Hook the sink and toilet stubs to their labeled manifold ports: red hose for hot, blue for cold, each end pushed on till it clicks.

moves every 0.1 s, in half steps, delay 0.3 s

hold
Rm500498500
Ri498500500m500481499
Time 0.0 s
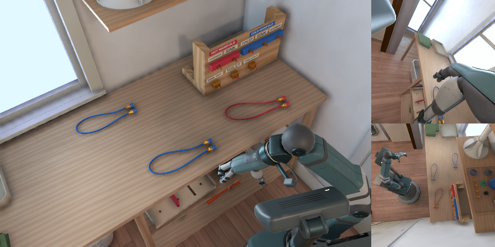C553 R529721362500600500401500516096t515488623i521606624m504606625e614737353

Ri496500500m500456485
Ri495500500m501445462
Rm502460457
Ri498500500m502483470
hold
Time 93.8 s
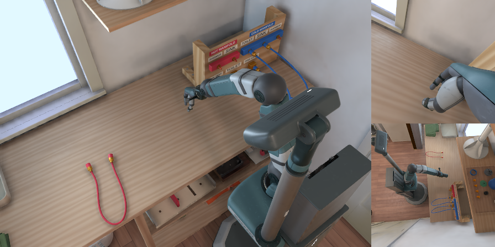C553 R482795496480598492459499591014t516527624i516567625m506544574e552689422

R405520441528452494500
R405520441528452494500
R405518443530454495500
R405516443530454495500
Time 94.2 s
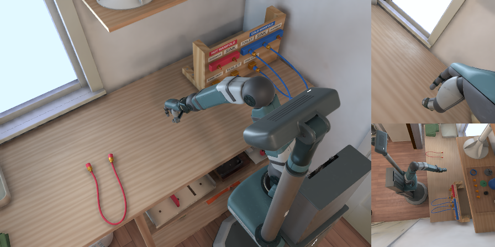C553 R463799484485599506429485569014t516527624i516567625m506544574e543692422

R406514442532454494500
R405512443534456495500
R407510444533458497500
R407508444534458495500
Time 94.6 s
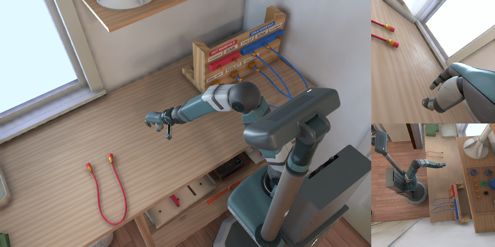C553 R443803473485596524409477535014t516527624i516567625m506544574e533697421

R407508444536458496500
R408512443538460497500
R411516442537460499500
R414522441537462499500
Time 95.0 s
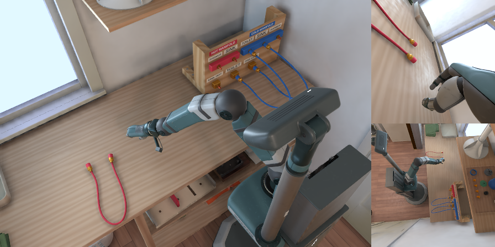C553 R425804464479589540403476503014t516527624i516567625m506544574e525701419

R430528445531470501500
R449532451522476500500
R471526465513486500500
R488520476506492501500
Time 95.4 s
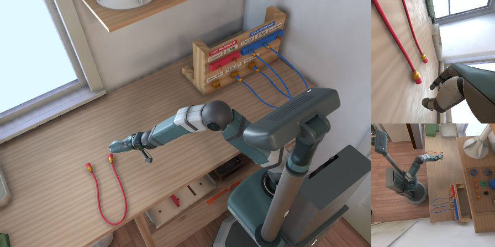C553 R406807452467576556407482469014t516527624i516567625m506544574e514710416

R496512486
R498504495
hold
hold
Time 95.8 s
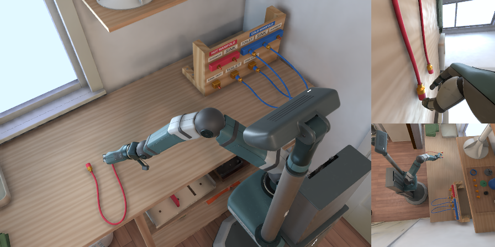C553 R401813446461571559410485459014t516527624i516567625m506544574e508716413

R501506485497498492500
R501514473496496486500
R499522481498496490500
R498530495
R498522499
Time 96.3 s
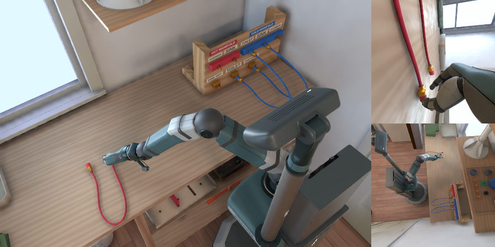C553 R401813444462572558410486458014t516527624i516567625m506544574e507716413

hold
hold
Rt501505500i500496500
hold
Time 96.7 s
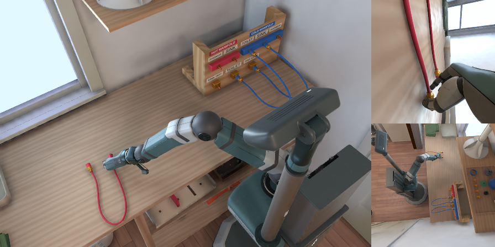C553 R400818442464574557410490457014t514527624i516567625m506544574e506719412

Rt501505500i500496500
Rt501505500i500495500
Rt501505500
Rt501505500i500495500
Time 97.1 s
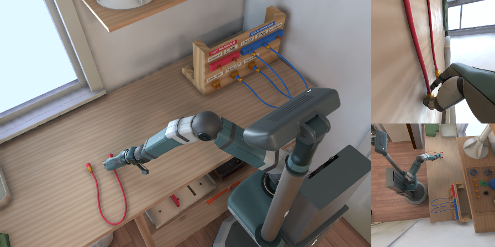C553 R400818442464574557410490457009t514530624i516564625m506544574e506719412

Rt501505500i501495500
Rt501506498i501493498
Rt502518493i503482493m500500497
Rt504527487i505474487
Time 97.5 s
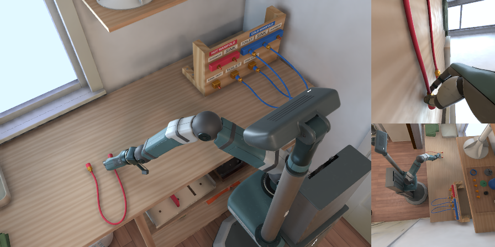C553 R400818442464574557410490457003t515534625i516560626m506544574e506719412

R502494501t503521492i504480492m500500497
R504486502t502515495i502486495m500500497
R515474510502500496500m500500497
R535464523505500494500m500500497
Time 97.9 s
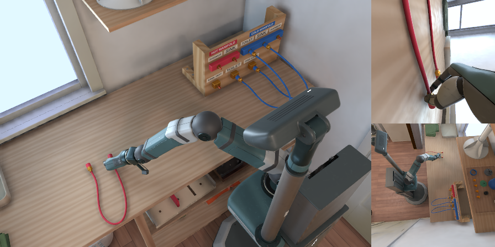C553 R400818442464574557410490457000t515536624i516557625m506544572e505719412

R556458536508502493500m500500497
R569460545510502489500t503517494i503484494m500500497
R577464552511502488500m500500497
R581468556511502488500t503520493i503481492m500500497
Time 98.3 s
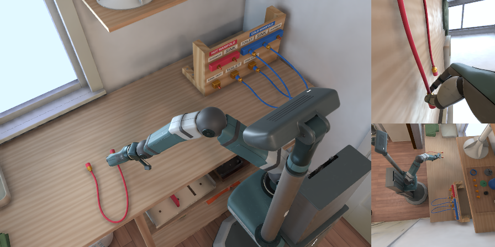C553 R407811446467573560410495457000t514536624i516558625m506544568e512711413

R585472558509504487500t504523491i504478490
R584474560510504485500t504526489i505475488m500501498
R584474560510504485500t504529487i505473486
R583476557510504485500t505531485i506470484
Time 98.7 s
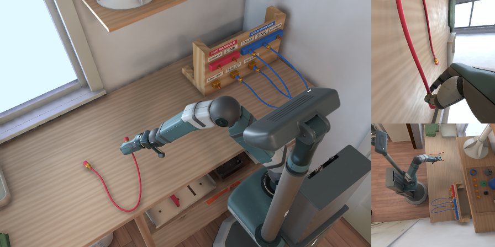C553 R422805456473571566409505458000t514536624i516558625m506544564e520704414

R585478558508504484500
R586478559508504484500
R586478559507504483500
R586480559508504481500
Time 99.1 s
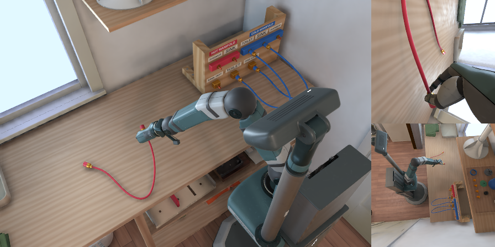C553 R443799470484568572410519462000t514537624i517558625m506545563e534695416

R586482559506504480500
R587482557506504480500
R587482557505504482500
R589482558503504481500
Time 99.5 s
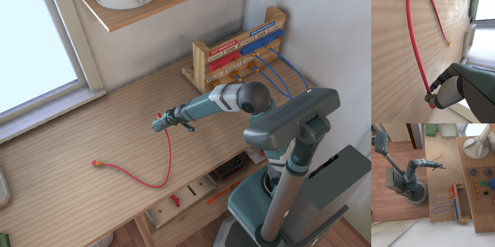C553 R459795480493565575412531465000t514537624i516558625m506545563e541691416

R590484556501504480500
R590484556501504480500
R592484557501504480500
R593482556499504481500
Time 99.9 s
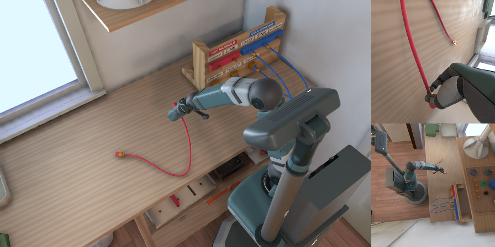C553 R481790493505563577416545469000t514537624i516558625m506545563e551688417

R592480553499502481500
R591478555500502482500
R592478553498502483500
R593478551498502483500
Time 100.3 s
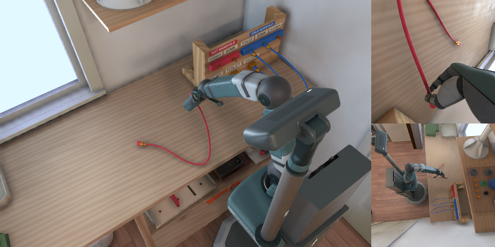C553 R498787503514562577422555470000t514537624i516558625m506545563e556687417

R595474552498502483500
R596472550497500485500
R594474549497500485500
R595472548497500485500
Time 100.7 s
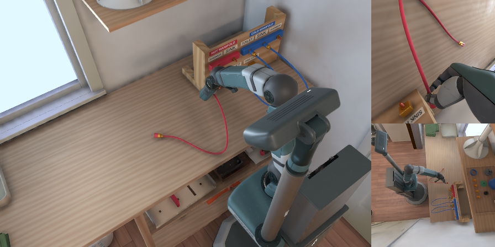C553 R517782513523561576429564470000t514537624i516558625m506545563e560686418

R596472550496500486500
R593472551496498486500
R582474550497498489500
R567478549496498491500
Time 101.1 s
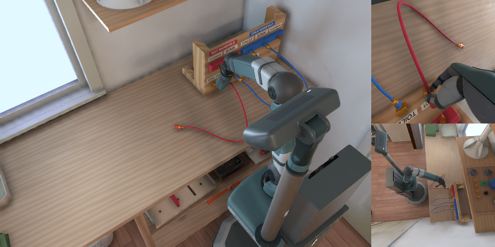C553 R539776525530560574438571467000t514537624i516558625m506545563e565686421

R544486537497498494500
R522494523
R508496511
R503498504
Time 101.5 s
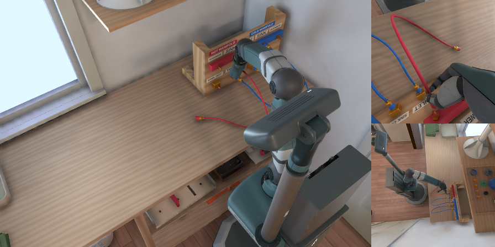C553 R552771534532560573443574464000t514537624i516558625m506545563e567688426

hold
hold
R497500505498496499500
R492502511497494496500
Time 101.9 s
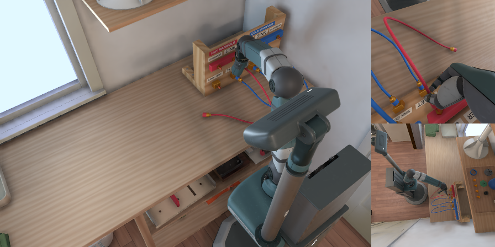C553 R553771536533560573444575464000t514537624i516558625m506545563e567689428

R490502515
R490500515
R490498515500500500500
R489500517
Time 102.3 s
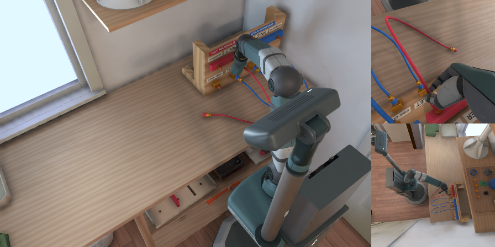C553 R552771538531560573446575462000t514537624i516558625m506545563e566690430

R492500520500498500500
R492498523
R491496527
R490498524
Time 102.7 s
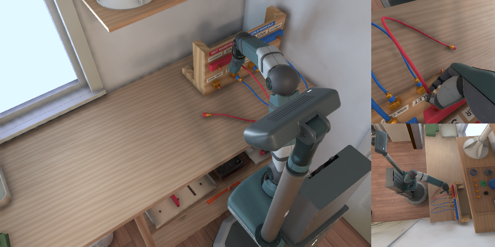C553 R550771541531561573446574461000t515537624i516558625m506545563e565691433

R497498505
R504502493
R505502491
R502500492
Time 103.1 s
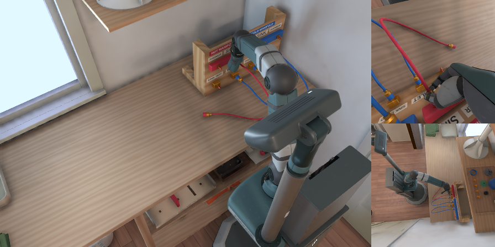C553 R549771543531561573446574461000t517538623i517559626m506545563e565692435

hold
hold
hold
R502500496t503528487i506470485
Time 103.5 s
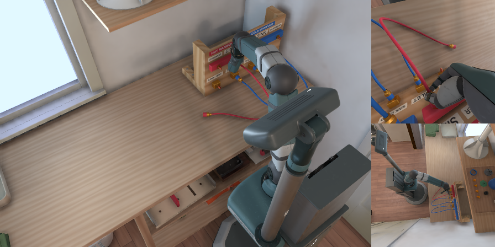C553 R549771542530560574446575461000t516538623i516559625m506545563e565691434

R499498497t502518493i504479491m500499503
Rt500501499i501496498m500497505
R499496493t499492501i499505500m500500508
R493490478498506504500t498491501i495506500m500501507
R486482466500516509500t499491501i498506500m500501506
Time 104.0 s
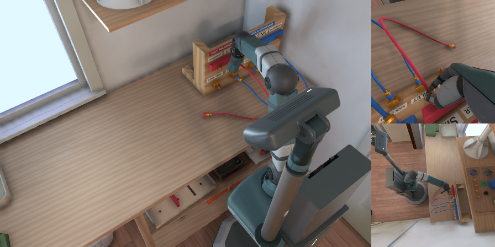C553 R549771542530560574446575461000t517537624i520559626m506544566e565691434

R485484465501530514500t500496500i498502500m500500502
R486492470500544521500t500499500m500500502
R488500480500550522500t500501500
R491504486499550524500i500499500m500500501
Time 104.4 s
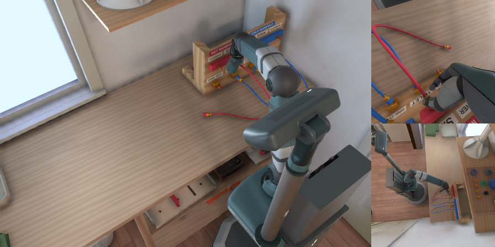C553 R547768537534562571440572466012t515528625i516566626m506544573e565690430

R490508488499550524500
R490514485499550524500
R486520484499550524500
R482524482498550526500
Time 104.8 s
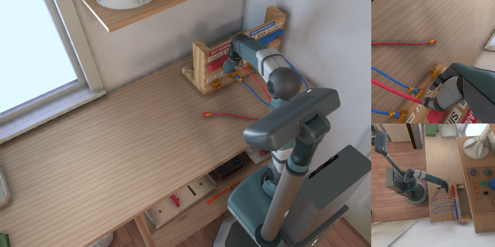C553 R546769532547570553419558496011t515528625i515565626m506544574e565688426

R477530479498550526500
R473536474497548528500
R468544470497548528500
R466550466496548529500
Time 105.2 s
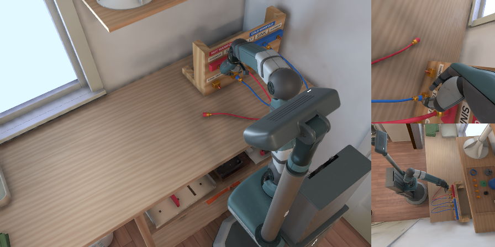C553 R542775527549580533413542528011t515528625i515565626m506544574e565688425

R464554465496548529500
R463552467496546529500
R467546469496546529500
R471542473495548531500
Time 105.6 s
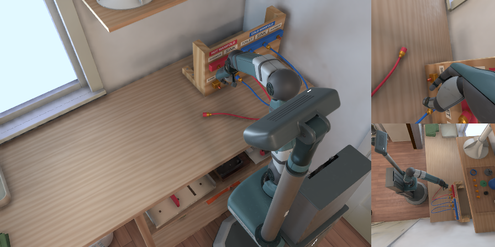C553 R536784520541590517420527554011t515529625i515565626m506544574e564688425

R475538478493548530500
R479534480493546530500
R482528484496546529500
R485524485495546531500
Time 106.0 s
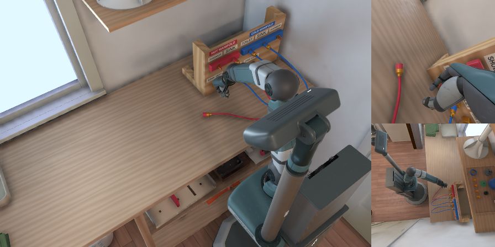C553 R528796513521598499443513581011t515529625i515565626m506544574e562688425

R486524488493546530500
R488526489493546530500
R486530488494546533500
R482536486495544531500
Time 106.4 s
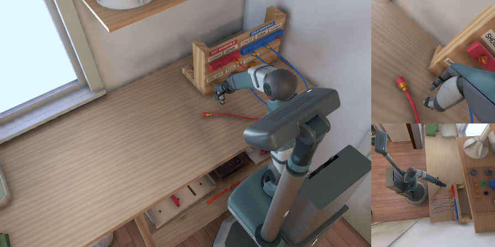C553 R525801510499600493468507594011t515529625i515565626m506544574e562688426

R481540490494530524500
R481538492496518516500
R488524496498508508500
R496508498
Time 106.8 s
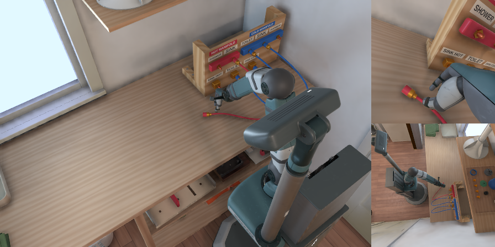C553 R520808507474596492498508600011t515529625i515565626m506544574e561690428

hold
hold
R491510500504498502500
R483520498507498504500
R483528498505498503500
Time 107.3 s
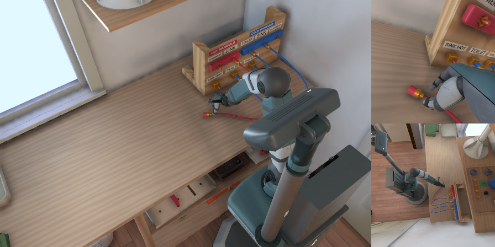C553 R518812507469595493503509600011t515529625i515565626m506544574e558691432

R490528497502498501500
R494518499500498500500
R498506499
hold
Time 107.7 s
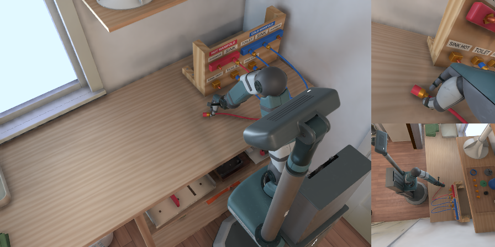C553 R515817506467594495501506600011t515529625i515565626m506544574e556694435

hold
Rt500505500i500494500
hold
Rt500505500i501494500
